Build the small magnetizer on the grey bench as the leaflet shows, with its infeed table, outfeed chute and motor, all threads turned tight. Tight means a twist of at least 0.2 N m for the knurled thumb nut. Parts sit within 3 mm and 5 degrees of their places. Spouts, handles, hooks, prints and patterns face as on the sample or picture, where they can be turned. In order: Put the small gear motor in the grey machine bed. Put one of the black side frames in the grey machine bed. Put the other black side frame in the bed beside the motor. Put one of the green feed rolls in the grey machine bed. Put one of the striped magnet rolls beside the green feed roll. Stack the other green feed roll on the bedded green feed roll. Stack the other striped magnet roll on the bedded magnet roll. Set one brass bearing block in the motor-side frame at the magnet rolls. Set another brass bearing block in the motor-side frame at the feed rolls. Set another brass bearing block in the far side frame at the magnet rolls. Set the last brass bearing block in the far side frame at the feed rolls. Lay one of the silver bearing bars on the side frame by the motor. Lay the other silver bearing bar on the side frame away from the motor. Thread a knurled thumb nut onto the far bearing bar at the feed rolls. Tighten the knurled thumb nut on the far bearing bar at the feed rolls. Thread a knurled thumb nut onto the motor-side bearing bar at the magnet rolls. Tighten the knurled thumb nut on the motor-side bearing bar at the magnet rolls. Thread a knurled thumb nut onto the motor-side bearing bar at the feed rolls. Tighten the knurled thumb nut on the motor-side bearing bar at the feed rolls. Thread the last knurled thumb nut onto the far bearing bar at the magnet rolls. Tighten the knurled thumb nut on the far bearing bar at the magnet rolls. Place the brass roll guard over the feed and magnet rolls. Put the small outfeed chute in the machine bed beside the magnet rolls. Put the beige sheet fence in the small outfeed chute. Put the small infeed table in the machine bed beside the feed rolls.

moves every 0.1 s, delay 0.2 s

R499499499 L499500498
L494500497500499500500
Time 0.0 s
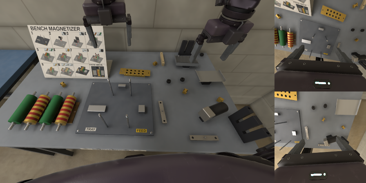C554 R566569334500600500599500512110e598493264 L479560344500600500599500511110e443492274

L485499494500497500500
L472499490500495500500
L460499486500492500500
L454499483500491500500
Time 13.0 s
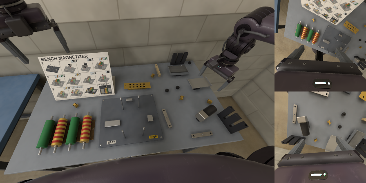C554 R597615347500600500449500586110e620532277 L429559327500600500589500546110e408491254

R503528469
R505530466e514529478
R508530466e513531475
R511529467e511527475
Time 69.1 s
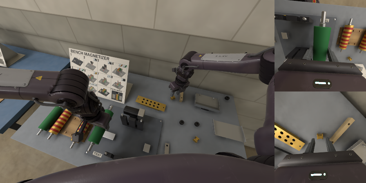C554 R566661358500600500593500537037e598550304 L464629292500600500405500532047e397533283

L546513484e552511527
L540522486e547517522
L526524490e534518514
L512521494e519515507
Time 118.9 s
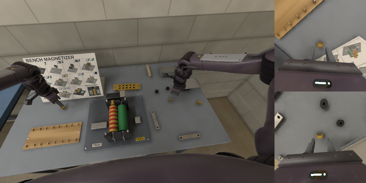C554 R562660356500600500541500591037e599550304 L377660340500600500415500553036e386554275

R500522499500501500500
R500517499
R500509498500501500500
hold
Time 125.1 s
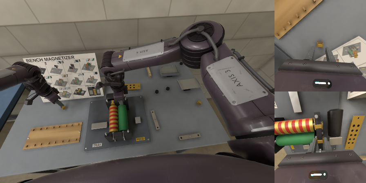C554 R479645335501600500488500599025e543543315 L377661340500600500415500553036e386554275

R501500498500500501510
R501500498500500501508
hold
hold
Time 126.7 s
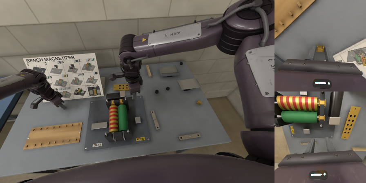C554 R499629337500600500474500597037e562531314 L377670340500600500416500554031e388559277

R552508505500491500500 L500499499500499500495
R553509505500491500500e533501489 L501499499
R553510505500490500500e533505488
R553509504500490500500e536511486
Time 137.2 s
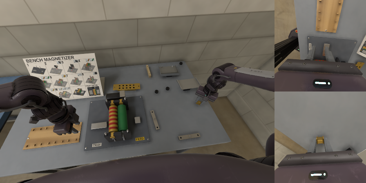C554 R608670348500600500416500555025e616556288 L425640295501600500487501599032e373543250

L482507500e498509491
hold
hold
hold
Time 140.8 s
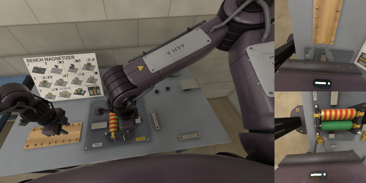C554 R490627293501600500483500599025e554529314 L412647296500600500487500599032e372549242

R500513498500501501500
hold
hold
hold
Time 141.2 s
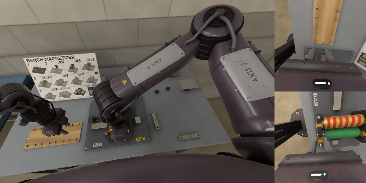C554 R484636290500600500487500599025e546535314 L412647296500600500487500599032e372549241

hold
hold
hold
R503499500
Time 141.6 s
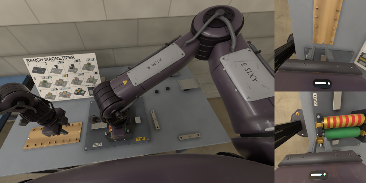C554 R484636290500600500487500599025e546535315 L412647296500600500487500599032e372549241

hold
hold
hold
R501503499
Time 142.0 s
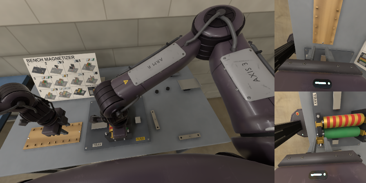C554 R485636290500600500487500599025e546535315 L412647296500600500487500599032e372549241

R501506499
R501506499
R501505500
R501503499
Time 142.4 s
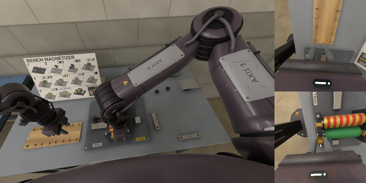C554 R485637290500600500487500599025e546536315 L412647296500600500487500599032e372549241

hold
hold
hold
R502506499
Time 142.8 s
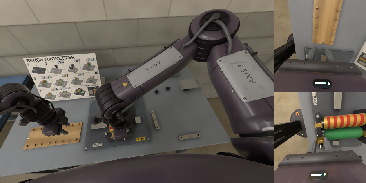C554 R484639290500600500487500599025e546537315 L412647296500600500487500599032e372549241

R502513499
R501513499
R501510500
hold
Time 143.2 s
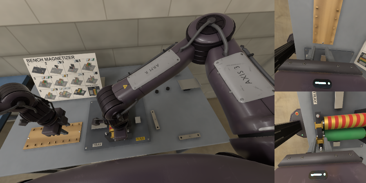C554 R485642290500600500487500599025e545539315 L412647296500600500487500599032e372549241

R501501499
hold
hold
R501500499500500500510
R501500499500500500508
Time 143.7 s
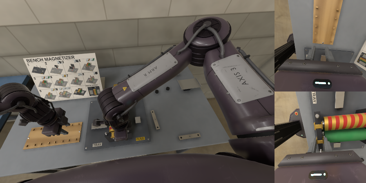C554 R485645290500600500487500599025e544541315 L412647296500600500487500599032e372549241

hold
hold
hold
hold
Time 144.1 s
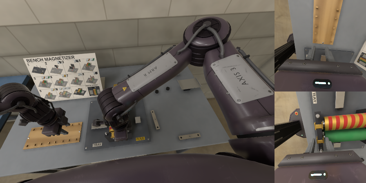C554 R485645290500600500487500599033e544541316 L412647296500600500487500599032e372549242

R501495499500500500505
R501485499
R503476499500497500500e506483498
R508473499500492500500e510479497
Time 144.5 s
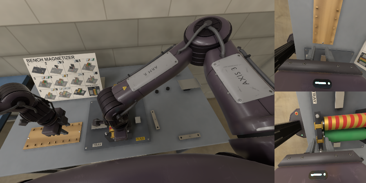C554 R485643290500600500487500599033e544540315 L412647296500600500487500599032e372549241

R512474500500488500500
R516479502500485500500
R519485505500483500500
R520490507500482500500
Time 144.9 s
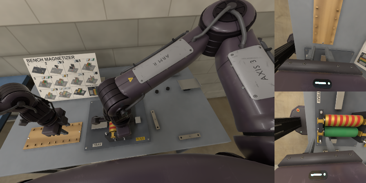C554 R488632290500600500473500596038e549532314 L412647296500600500487500599032e372549242

R521494509500482500500
R522498510500482500500
R522501511500482500500
R522504512500482500500e519495496
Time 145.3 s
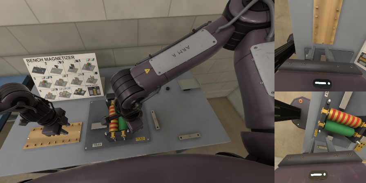C554 R497628294500600500448500586038e559527313 L412647296500600500487500599032e372549241

R522506513500482499500
R522508514500482500500
R522509514500482500500
R521511513500482500500
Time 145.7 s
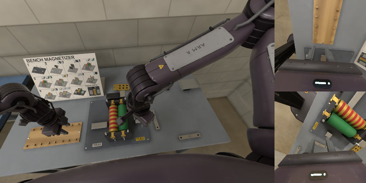C554 R505630299501600500429500571038e568525312 L412647296500600500487500599032e371549241

R520513513500483500500
R519514512500483500500
R518515511501482500500
R517517512501482500500
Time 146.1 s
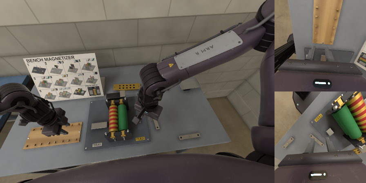C554 R514636306500600499411501546038e576527310 L412647296500600500487500599032e371549241

R516518511500482500500
R515519510500482500500e509513501
R514520510500482500500e513522502
R514521510500482500500e517527501
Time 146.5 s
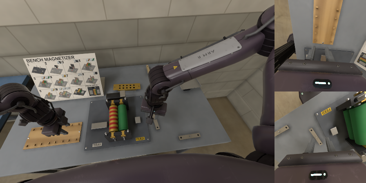C554 R521644312501600500402501520038e580530310 L412647296500600500487500599032e371549241

R514523510500482501500e514529500
R514525510500482501500e515530498 L501499499
R512524508501485500500e512530498
R508521505501490500500e506524499
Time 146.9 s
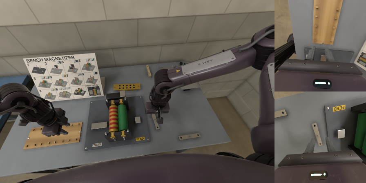C554 R527654316500600499400500492038e587541310 L412647296500600500487500599032e371549241

R505515503501494500500e503517500
hold
R501501499
hold
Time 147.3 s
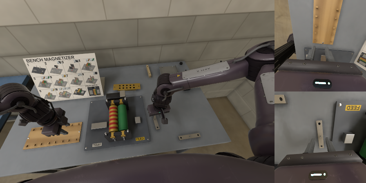C554 R530662319501600500402501479038e591551309 L412647296500600500487500599032e371549241

hold
R500505499
R500512499
R500520499
R500523499499500501500
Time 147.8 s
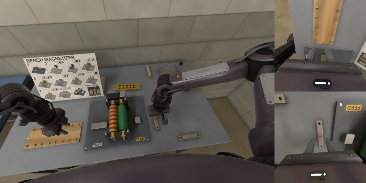C554 R530663319500600500402500479038e591552310 L412647296500600500487500599032e371549241

R500519499
R500512499
R501506499
R501501499
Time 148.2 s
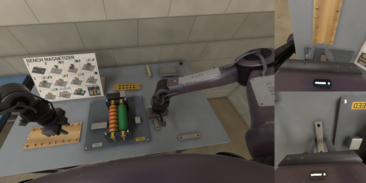C554 R530672319500600499402500479038e588558310 L412647296500600500487500599032e371549241

hold
R501499499501500500495
hold
R501500499500500500500
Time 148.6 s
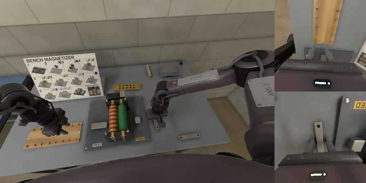C554 R530674318500600499402500479038e588559310 L412647296500600500487500599032e371549241

hold
hold
R500499500500500500495
hold
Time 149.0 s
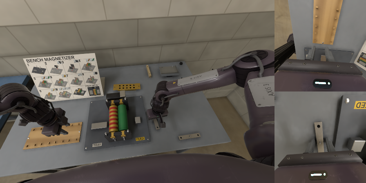C554 R530674318500600500402500479033e588559310 L412647296500600500487500599032e371549241

R501499499500500500495
hold
R501500499500500500495
hold
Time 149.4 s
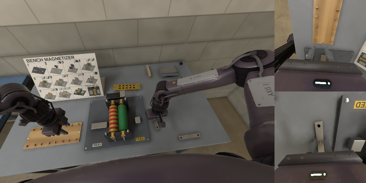C554 R530674318500600500402500479023e588559310 L412647296500600500487500599032e371549241

R501500499500500500495
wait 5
R501501499
hold
hold
R501492499
R500482499500499500500
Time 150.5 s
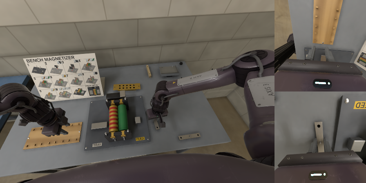C554 R530674319500600500402500479022e588559311 L412647296500600500487500599032e371549241

R496474501500495500500
R492470502500490500500
R489468503500486500500e493480503
R487468504500483500500e490478504
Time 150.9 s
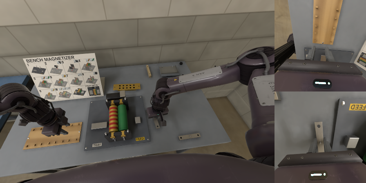C554 R529667319500600500403500475022e589555310 L412647296500600500487500599032e371549241

R486469504500482500500e491480503
R485470504500483501500e491482502
R485471504500483500500e489481502
R484472505500482500500
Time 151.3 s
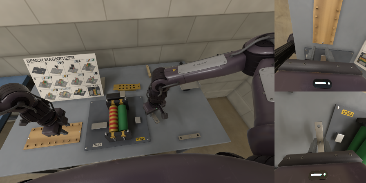C554 R523654321500600500412500453022e586546311 L412647296500600500487500599032e371549241

R482474505500482500500
R481475506500483500500
R479477506500483500500
R478478506500483500500
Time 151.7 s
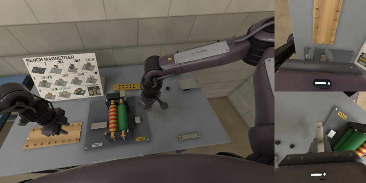C554 R515641323500600500428500431022e580538312 L412646296500600500487500599032e371549241

R477479507500483501500
R476481508500483501500
R476483507501482500500
R475485507501482500500
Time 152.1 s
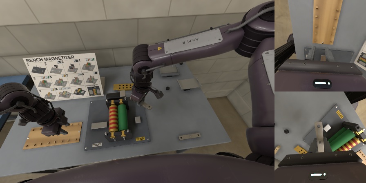C554 R505631326500600500448500414022e572532313 L412646296500600500487500599032e371549241

R474488508500483500500
R474491508500483500500
R475495508501483501500
R476501507501483501500e471497498
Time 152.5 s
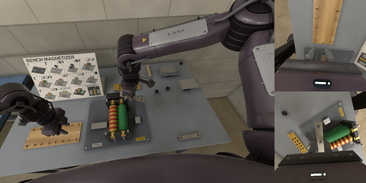C554 R494625330500600500473500404022e561528313 L412646296500600500487500599032e371549241

R478507507500483500500
R480512506500484500500
R486517503500488501500
R493516502501493501500
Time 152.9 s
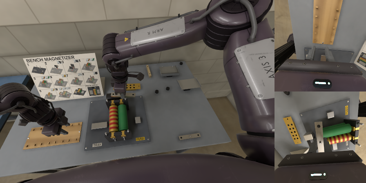C554 R483626334500600500500500400022e549527312 L412646296500600500487500599032e372549241

R498509500
R501502500500499500500
hold
hold
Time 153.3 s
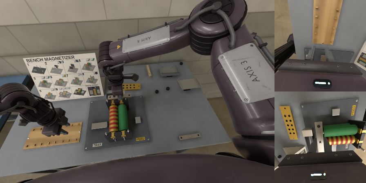C554 R478632335500600500512500401022e543530313 L412647296500600500487500599032e372549241

hold
hold
R493500497
R485502496
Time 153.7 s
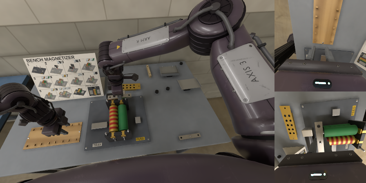C554 R478632336500600500513500401022e543530313 L412647296500600500487500599032e372549241

R487505496
R493508498
R499511499
R501512499
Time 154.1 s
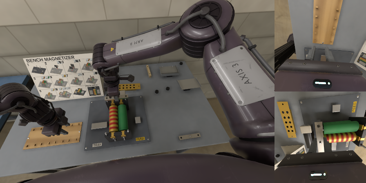C554 R473634335500600500513500401022e538532312 L412647296500600500487500599032e372549241

R502508500
R502503500500500500500
R501501498
R500501496
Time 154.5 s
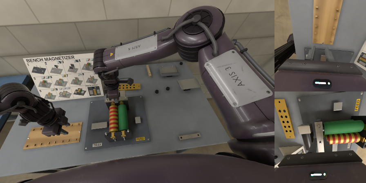C554 R473638335500600500513500401022e537535312 L412647296500600500487500599032e372548241

R501500497
R503500498
R502499499
R500499500
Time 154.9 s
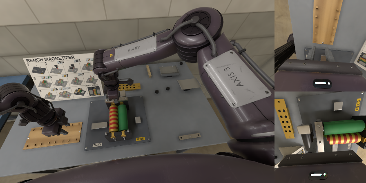C554 R472639334500600500513500401022e536536312 L412647296500600500487500599032e372549241

R500500500
R502500499
R502500498
hold
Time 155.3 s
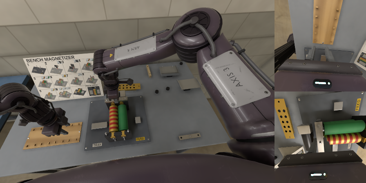C554 R472640335500600500513500401022e536536312 L412646296500600500487500599032e372549241

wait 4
R502498499
hold
hold
hold
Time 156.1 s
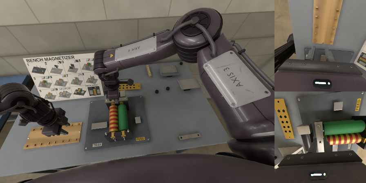C554 R473640335500600500513500401022e537536312 L412647296500600500487500599032e372549241

R501503499
R501506499
hold
hold
R501500499500500500512
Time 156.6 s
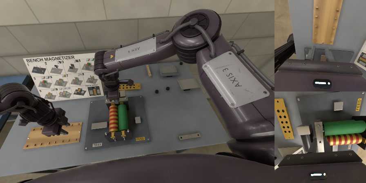C554 R473641335500600500513500401022e536537313 L412647296500600500487500599032e372549241

hold
hold
hold
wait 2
R502497499
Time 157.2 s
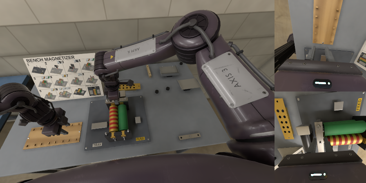C554 R473641335500600500513500401034e536537313 L412647296500600500487500599032e372549241

R502489498
R503480498500500500505
R509473496
R518471492
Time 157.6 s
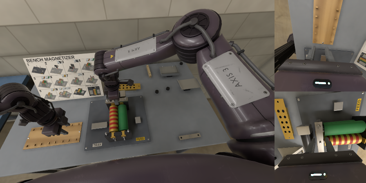C554 R473640335500600500513500401034e537536312 L412647296500600500487500599032e372549241

R532478487
R543487483
R548496481
R549503480
